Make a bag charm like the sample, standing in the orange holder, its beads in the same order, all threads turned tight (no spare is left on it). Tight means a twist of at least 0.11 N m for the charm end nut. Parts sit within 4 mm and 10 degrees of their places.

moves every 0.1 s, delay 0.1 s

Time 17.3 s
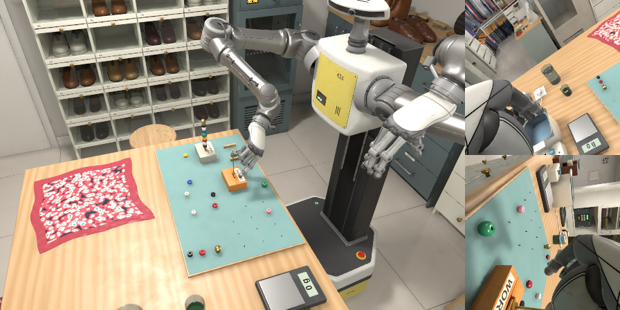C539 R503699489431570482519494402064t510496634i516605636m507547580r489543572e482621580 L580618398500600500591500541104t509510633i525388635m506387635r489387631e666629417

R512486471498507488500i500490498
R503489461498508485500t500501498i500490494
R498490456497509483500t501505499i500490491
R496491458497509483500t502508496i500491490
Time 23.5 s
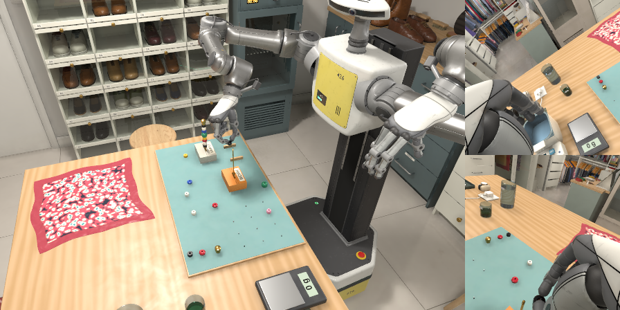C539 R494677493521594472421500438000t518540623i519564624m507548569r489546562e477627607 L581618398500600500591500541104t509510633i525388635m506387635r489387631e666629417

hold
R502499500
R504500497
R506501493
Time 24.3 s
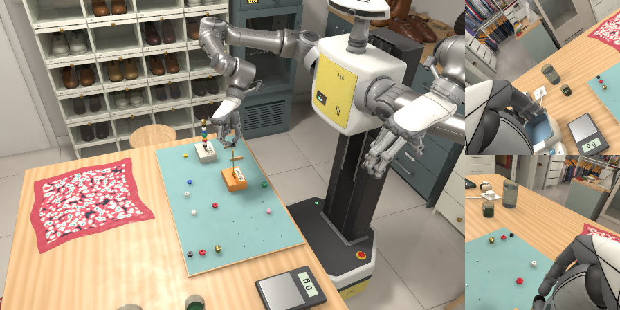C539 R496678489522594473421500438000t518540623i519564624m507548569r489546562e477627602 L580618398500600500591500541104t509510633i525388635m506387635r489387631e666629417

R501504502
R500503502
R500503501
R501503501
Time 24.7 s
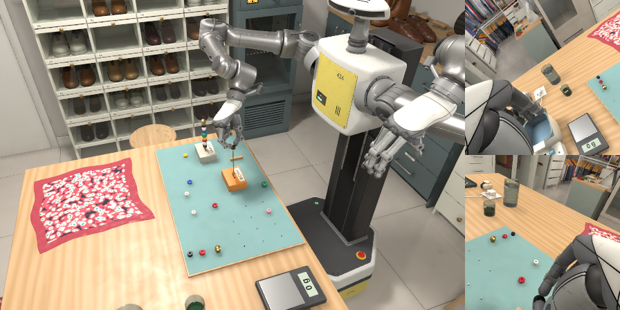C539 R497680489522594473422500438000t518540623i519564624m507548569r489546562e477628601 L580618398500600500591500541104t509510633i525388635m506387635r489387631e666629417

R501502501
Rt500506498
Rt500506498
Rt500506498
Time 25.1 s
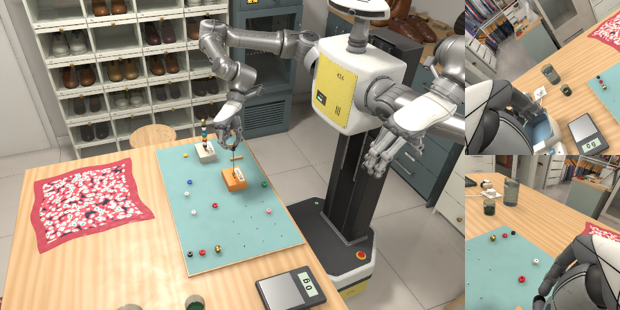C539 R497681489522594473422500438000t518540623i519564624m507548569r489546562e477628601 L580618398500600500591500541104t509510633i525388635m506387635r489387631e666629417

R501501502t500506498
R501515502t500506498
R501530502t500506498
R501539501t500506498
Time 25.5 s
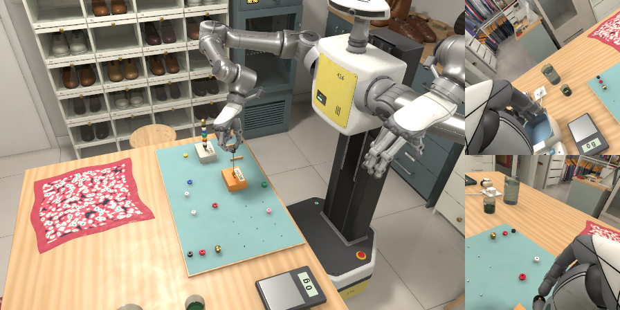C539 R497685489522594473422500438000t518540623i519564624m507548569r489546562e477630601 L581618398500600500591500541104t509510633i525388635m506387635r489387631e666629417

R501541502t500506498
R502537502t500506498
R502531502t500506497
R501522502t500506497
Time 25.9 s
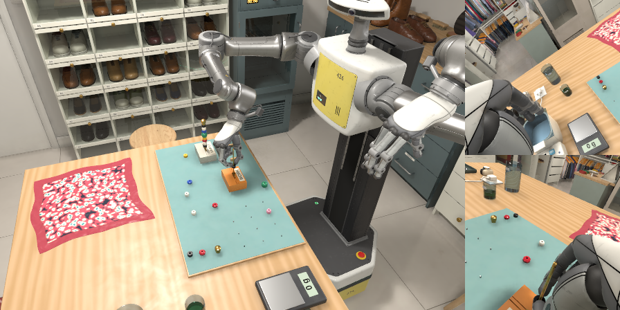C539 R497701489522594473422500438000t518540623i519564624m507548569r489546562e476640600 L580618398500600500591500541104t509510633i525388635m506387635r489387631e666629417

R501513501t500506498
R500505501t500506498
Rt500506498
Rt500506498
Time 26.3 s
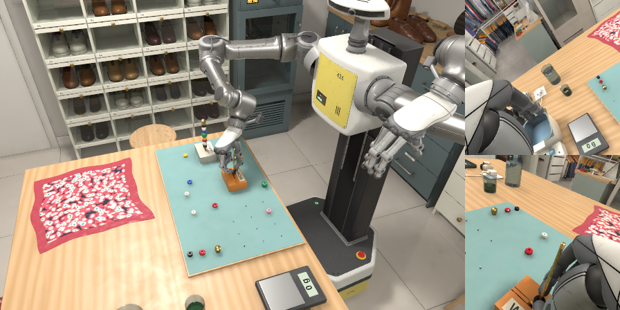C539 R497706489522594473422500438000t518540623i519564624m507548569r489546562e476644600 L580618398500600500591500541104t509510633i525388635m506387635r489387631e666629417

R501499502t500506498
Rt500506498
Rt500504498i501495498
Rt500501499i500498499
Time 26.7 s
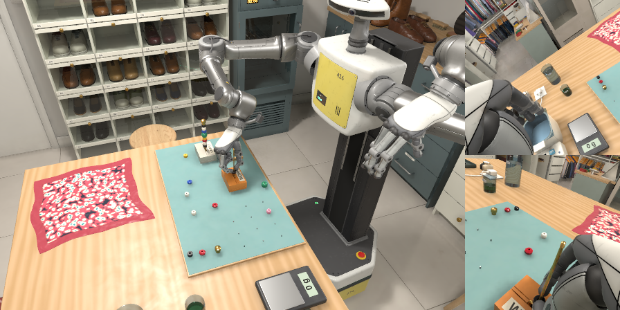C539 R497706489522594473422500438000t518540623i519564624m507548569r489546562e476644600 L580618398500600500591500541104t509510633i525388635m506387635r489387631e666629417

Rt500499500i500501500
hold
Rt500499500i500502500
Rt499495500i499504500m500499504r500499503
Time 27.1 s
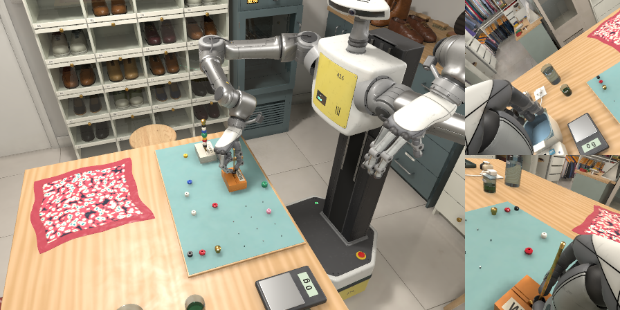C539 R497706489522594473422500438001t518539623i519564624m507548569r489546562e476644600 L580618398500600500591500541104t509510633i525388635m506387635r489387631e666629417

Rt499492500i499507500m500500506r500498506
Rt499491500i499508500m500499508r500498507
Ri499505500m500500506r500499505
Rm500500505r500499504
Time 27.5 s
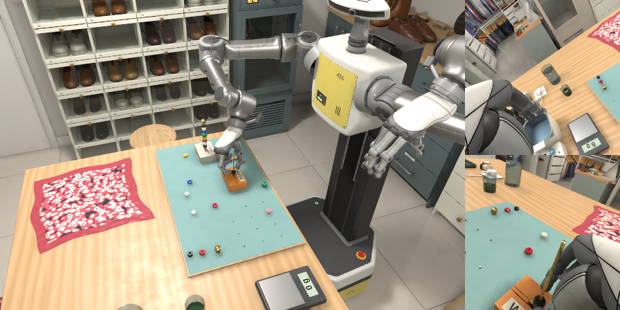C539 R497706489522594473422500438013t516531623i518572624m507547576r489544568e476644600 L580618398500600500591500541104t509510633i525388635m506387635r489387631e666629417

R500498503
R494496509
R487494515500501500500
R476496512500503500500
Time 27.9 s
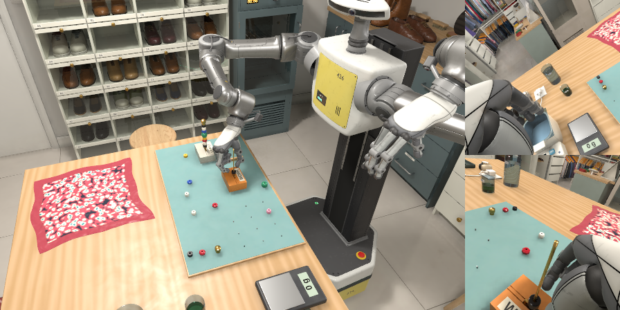C539 R496705491522594473421500438015t516529623i517573624m507547580r490543571e476643601 L580618397500600500591500541104t509510633i525388635m506387635r489387631e666629417

R467500503500506500500
R458506490500510500500
R453510480500513500500
R451512476500514501500
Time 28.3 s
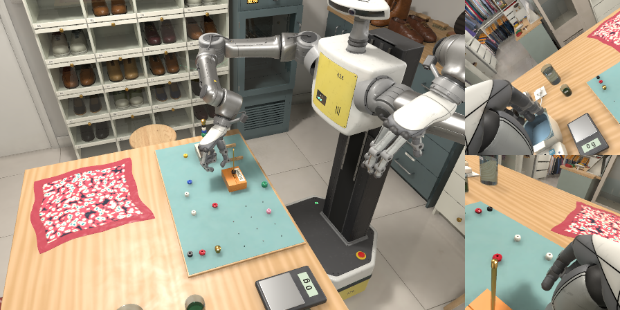C539 R481707490519594471415501447015t516529623i517573624m507547580r490543571e475644604 L580618398500600500591500541104t509510633i525388635m506387635r489387631e666629417

R451512476500514501500
R453511477499514501500
R457510479499513501500
R474506487499508501500
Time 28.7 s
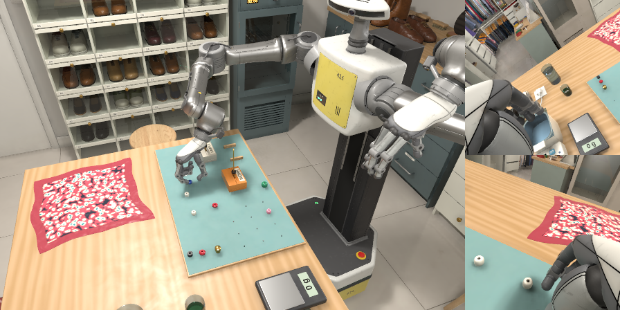C539 R460712479514594468407501464015t516529623i517573624m507547580r490543571e476648593 L580618398500600500591500541104t509510633i525388635m506387635r489387631e666629417

R491501496
hold
R501498502500501501500
hold
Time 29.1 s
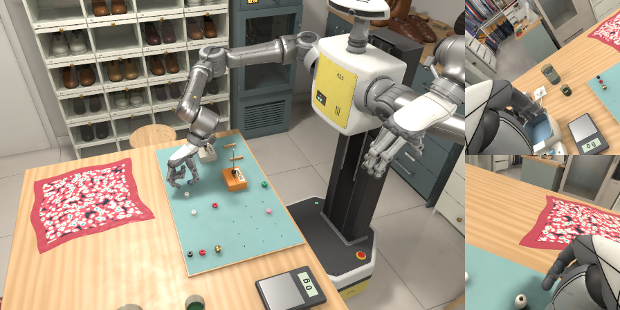C539 R456713477512594467405501468015t516529623i517573624m507547580r490543571e477649588 L580618398500600500591500541104t509510633i525388635m506387635r489387631e666629417

hold
hold
hold
R503502494
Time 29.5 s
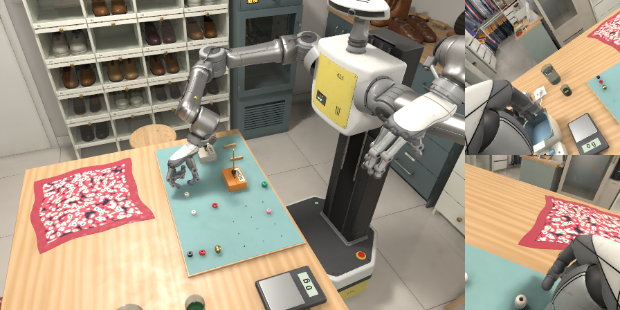C539 R456713477511594468405500469015t516529623i517573624m507547580r490543571e477649588 L580618398500600500591500541104t509510633i525388635m506387635r489387631e666629417

R505506488
R506509486500499501500
R504509489
R503508494
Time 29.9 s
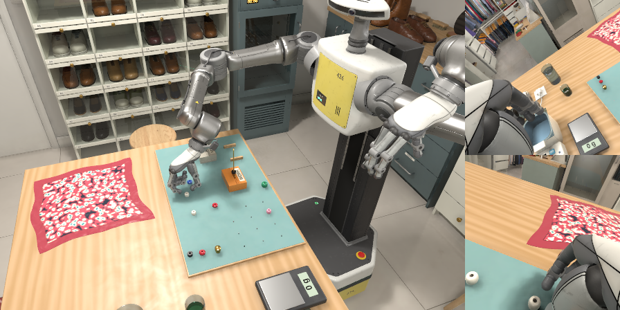C539 R457716472511594468405500468015t516529623i517573624m507547580r490543571e478651584 L580618397500600500591500541104t509510633i525388635m506387635r489387631e666629417

R501506499
R501503501
R501501501
hold
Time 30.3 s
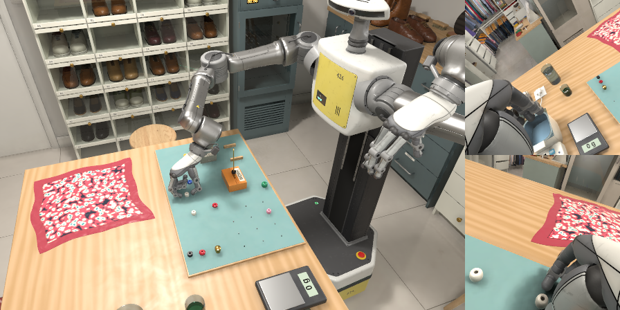C539 R458719471510594468405500468015t516529623i517573624m507547580r490543571e479653582 L580618398500600500591500541104t509510633i525388635m506387635r489387631e666629417

hold
hold
Rt500502500i500498500
Rt501506500i501494500
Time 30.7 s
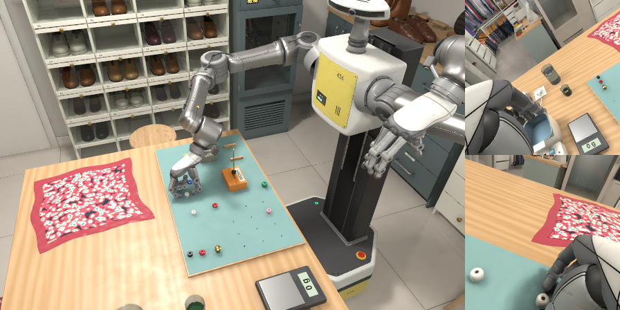C539 R458719471510594468405500468015t516529623i517573624m507547580r490543571e479653581 L580618398500600500591500541104t509510633i525388635m506387635r489387631e666629417

hold
Rt501506500i501494500
Rt501506500i501494500
Rt501506500i500494500
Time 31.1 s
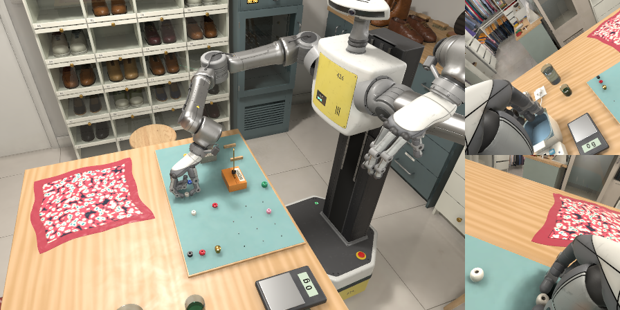C539 R458719471510594468405500468006t517536623i518567624m507547580r490543571e479653581 L580618398500600500591500541104t509510633i525388635m506387635r489387631e666629417

Rt501506500i500494500
Rt500503499i500497498
Rt500505497i501494496m500500497r500500497
Rt500505497
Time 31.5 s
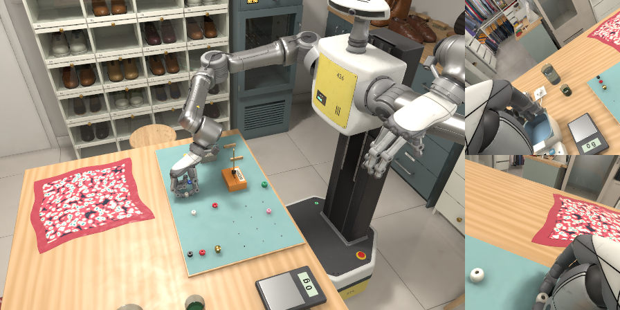C539 R458719471510594468405500468002t518538623i518565625m507547580r490543571e479653581 L580618398500600500591500541104t509510633i525388635m506387635r489387631e666629417

R500498501t500507498i501493498m500500496r500500497
R501492501t501505499i501495499m500500497r500500497
R501486502m500500497r500500497
R503480506t500504499m500500497r500501498
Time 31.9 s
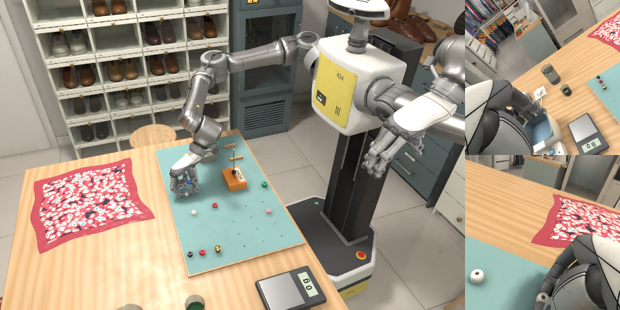C539 R458717471511594468405500468002t518538623i519565624m507547575r490543567e479652582 L580618398500600500591500541104t509510633i525388635m506387635r489387631e666629417

R507476512
R514472523m500500499
R521470532
R526468537
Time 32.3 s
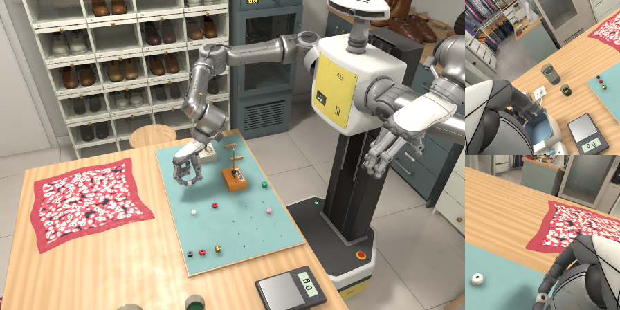C539 R461707477510594467405499468002t518538623i519565624m507547573r490544565e477646587 L580618397500600500591500541104t509510633i525388635m506387635r489387631e666629417

R530467535500500499500t500505498
R535466529t501506498r500501499
R540465522i501494497m500500499r500501498
R544466515t500507498m500501498
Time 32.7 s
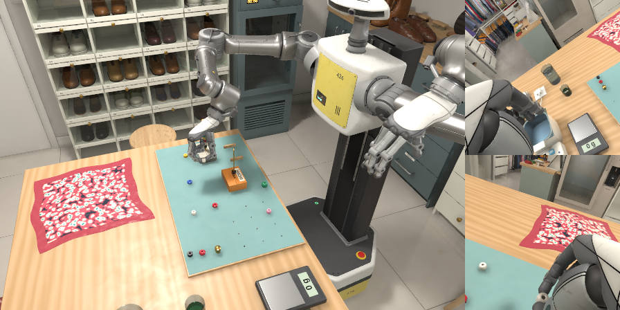C539 R474694490510594466405499469002t518538623i519565624m507547573r490545565e476637600 L580618398500600500591500541104t509510633i525388635m506387635r489387631e666629417

R545468509t500507498r500500498
R543471505t501507498m500501498
R537476503501500499500t500506498
R523484502
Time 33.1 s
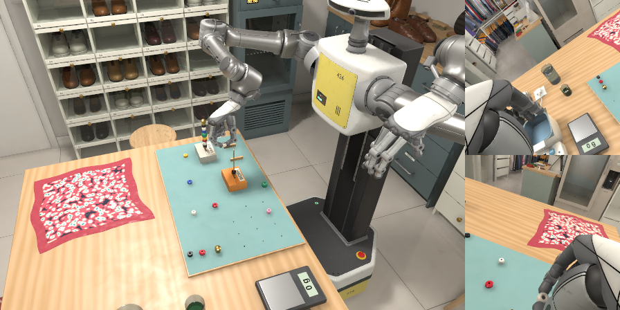C539 R492681493510594467405499469002t518538623i519564624m507548570r490545563e477627599 L581618398500600500591500541104t509510633i525388635m506387635r489387631e666629417

hold
Rt500506498r499501499
Rt500504499i500496499m500499501r499500500
R501500500t500504499m500499502r500500502
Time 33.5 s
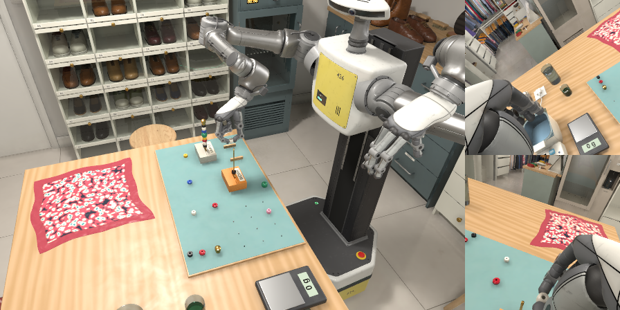C539 R495679494511594467405500469002t518538623i519564624m507548570r489546562e478624597 L580618398500600500591500541104t509510633i525388635m506387635r489387631e666629417

R504500496
R506501492t500504499i501495498m500500502
R506501489
R505502489
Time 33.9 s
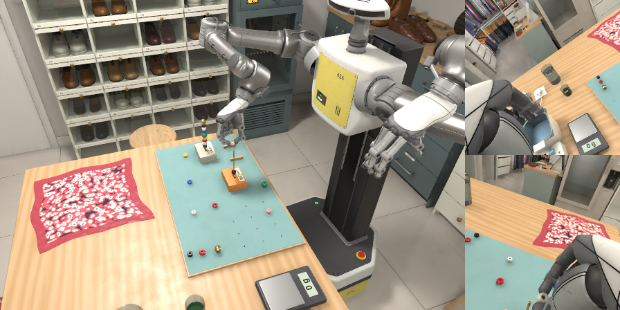C539 R497679491511594467405500469002t518538623i518565625m507547572r489545564e478625595 L580618398500600500591500541104t509510633i525388635m506387635r489387631e666629417

R504502494
R502503499
R501503502
R501503502
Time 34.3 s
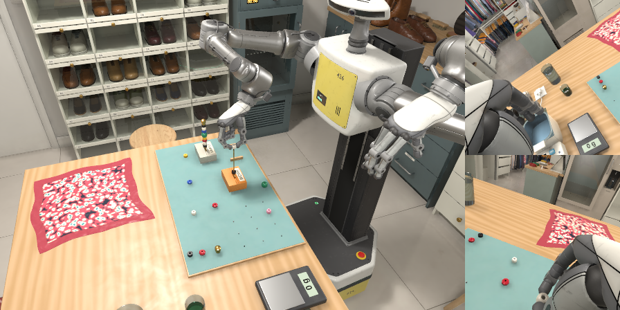C539 R498681488511594468405500469002t518538623i519565625m507548573r489545564e478625591 L580618398500600500591500541104t509510633i525388635m506387635r489387631e666629417

R501503502
R500503501
R500502501
hold
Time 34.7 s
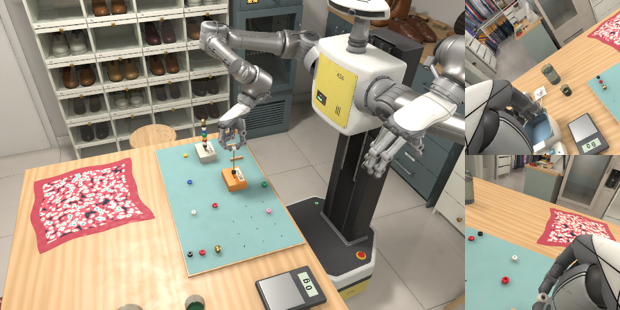C539 R498682488511594467405500469002t518538623i519565625m507548573r489545564e478626591 L580618398500600500591500541104t509510633i525388635m506387635r489387631e666629417

hold
hold
R501514502t500504499m500500501r500499501
R501528502t500504499
R501537502t500504498
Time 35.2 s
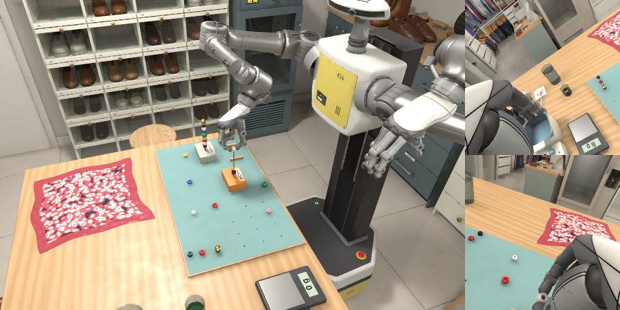C539 R498684488511594467405500469002t518538623i519565625m507548573r489545565e478628591 L581618398500600500591500541104t509510633i525388635m506387635r489387631e666629417

R500537501t500505498
R500533502t500505498
R501527502t500504499
R502518502t500504499
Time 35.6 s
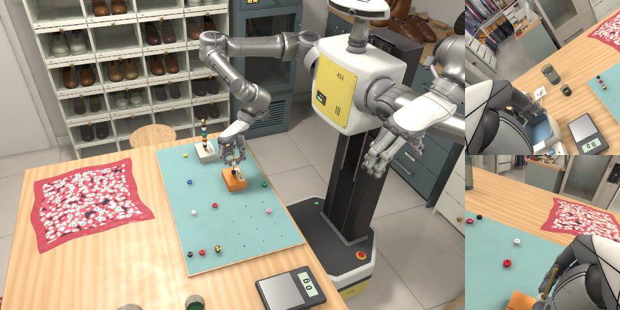C539 R498700488511594468405500469002t518538623i519565625m507547573r489544565e477637589 L580618398500600500591500541104t509510633i525388635m506387635r489387631e666629417

R501511502t500504499
R500504501t500504499
R500501501t500504499
Rt500504499
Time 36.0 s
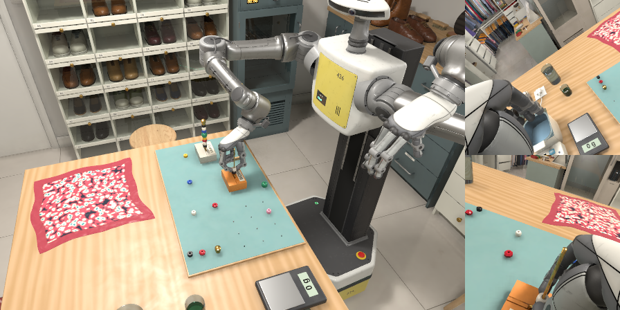C539 R498705489511594467405500469002t518538623i519565625m507547573r489544565e477640589 L580618398500600500591500541104t509510633i525388635m506387635r489387631e666629417

Rt500504499
Rt500505499
Rt500503499i501496499
Rt500501499i500499499
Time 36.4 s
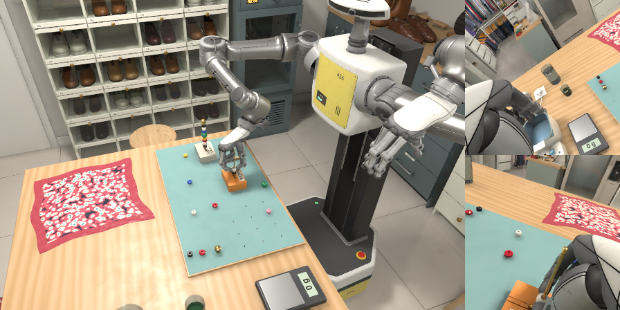C539 R498705489511594467405500469002t518538623i519565625m507547573r489544565e477641589 L580618398500600500591500541104t509510633i525388635m506387635r489387631e666629417

Rt500499500i500501500
hold
Rt500499500i500501500
Rt500499500i500501500
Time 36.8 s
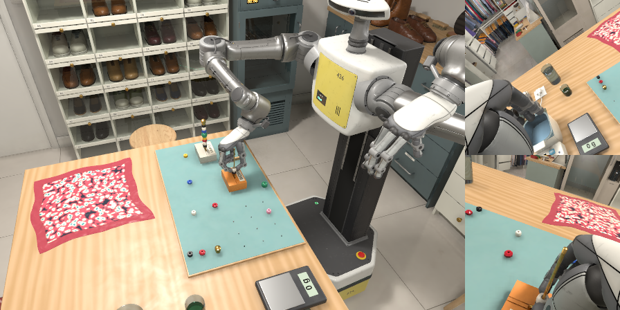C539 R498705489511594467405500469004t517537623i519566625m507548574r489544565e477641589 L580618398500600500591500541104t509510633i525388635m506387635r489387631e666629417

Rt499497500i499503500
Rt499493499i499506499m500500502r500500502
Rt499491499i499508499m500499504r500499504
Ri500505499m500500505r500499504
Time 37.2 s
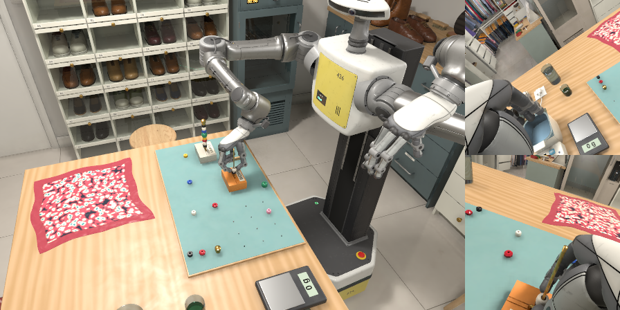C539 R498705489511594467405500469009t517534623i518569625m507548574r489544566e477641589 L580618398500600500591500541104t509510633i525388635m506387635r489387631e666629417

Ri500502500m500500504r500499504
Rt500499500
R500499503
R498496510m500500501
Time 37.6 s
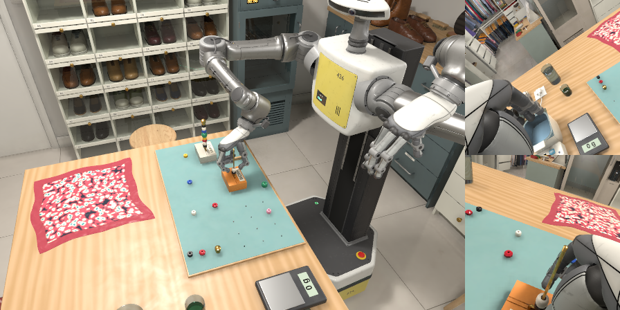C539 R498705489511594467405500469018t516527622i518574624m507547579r489543571e477641589 L580618398500600500591500541104t509510633i525388635m506387635r489387631e666629417

R494493518
R487490520500497500500
R480488517500493500500
R472486507500488500500
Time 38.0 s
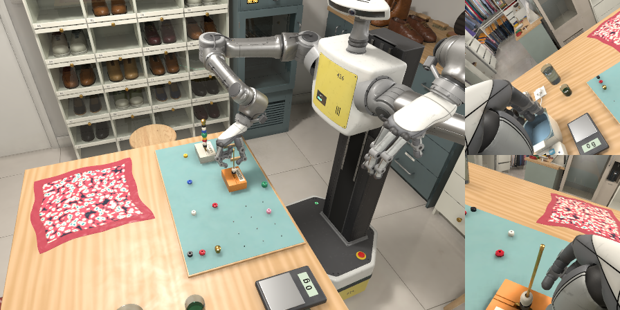C539 R495703494511594468405500467017t516527622i518574624m507547580r489543571e476639596 L580618398500600500591500541104t509510633i525388635m506387635r489387631e666629417

R467487496500485500500
R471494483499483500500
R479502473499482500500
R488511465499481500500
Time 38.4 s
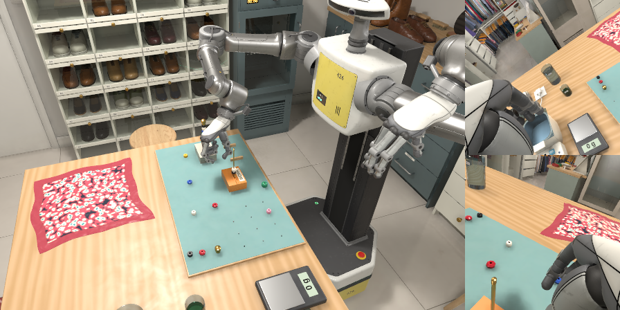C539 R483699493517594471414500449017t516527622i518574624m507547580r489543571e476636604 L580618398500600500591500541104t509510633i525388635m506387635r489387631e666629417

R492516460499481500500
R494519459499482500500
R494519459499482500500
R495519460499483500500
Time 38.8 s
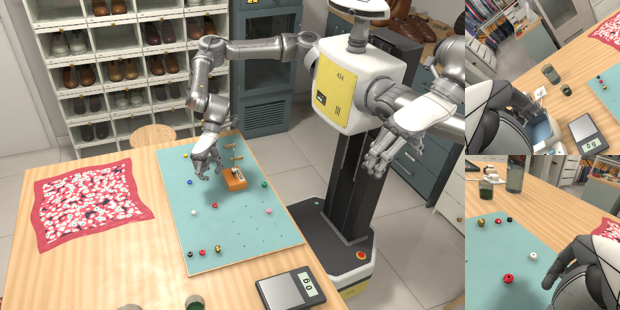C539 R479705477525594477430501428017t516527622i518574624m507547580r489543571e476644593 L580618397500600500591500541104t509510633i525388635m506387635r489387631e666629417

R496517463499485500500
R499511477498490500500
hold
hold
